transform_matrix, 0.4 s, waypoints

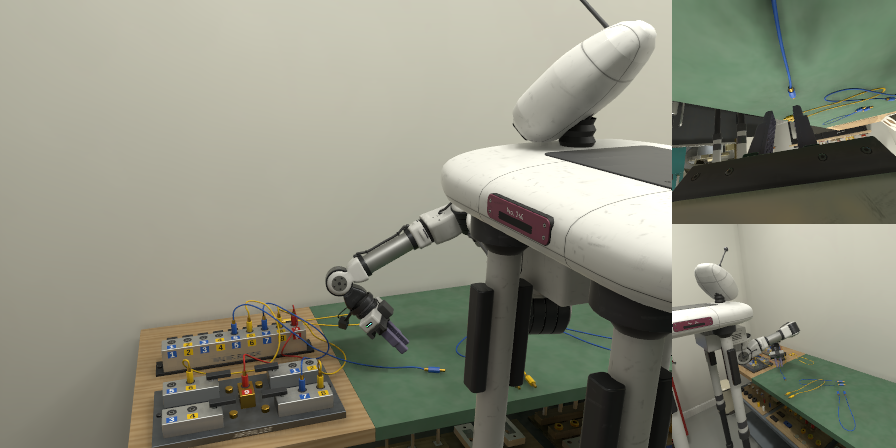R 593 115 80, -31 -63 -71, 90 -44 0, 26. Base. Camera -588 589 774, 93 -24 -29, -26 -96 -2
matrix: 0.319 0.896 -0.308 0.593 0.639 -0.444 -0.628 0.115 -0.700 0.004 -0.714 0.080; gripper: 0.026
base: 0.000 0.000 0.000

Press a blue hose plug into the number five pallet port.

matrix: 0.280 0.920 -0.272 0.580 0.651 -0.391 -0.651 0.053 -0.706 0.005 -0.708 0.038
